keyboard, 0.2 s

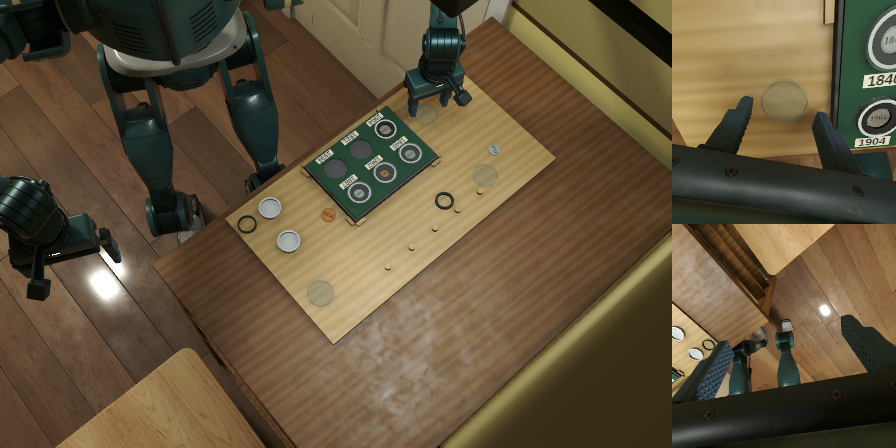R -390 1046 379, 0 100 0, -96 0 -27, 110. L 210 1291 830, 1 100 0, -93 0 -36, 62. Base. Camera 2141, 1 92 40, 100 -1 0

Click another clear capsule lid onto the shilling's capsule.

L> d1 f8 s1
